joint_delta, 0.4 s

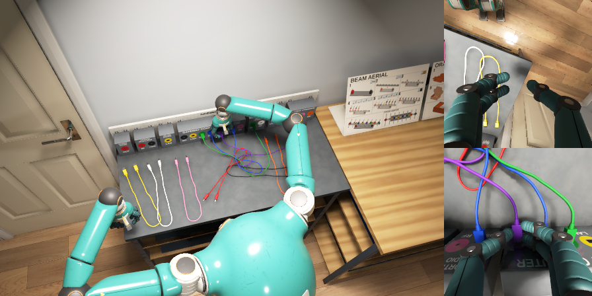R joints 110 64 -77 85 97 -88 -29, 585 -219 73, 5 1 -100, 27 96 2, 10, tips 0 -15 145, 12 12 146, -12 12 146. L joints 98 103 -55 124 112 -95 -41, 381 328 147, 1 -1 -100, 0 100 -1, 27, tips 0 23 146, 12 -21 147, -12 -21 147. Torso joints 409. Base. Camera -161 270 1384, 44 -29 -85, -53 -85 2

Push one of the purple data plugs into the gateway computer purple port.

R499487501467498497479490t500520491i500485493m500486494 L500497500498499499501501t500501500i500500500m500500500 B500500500
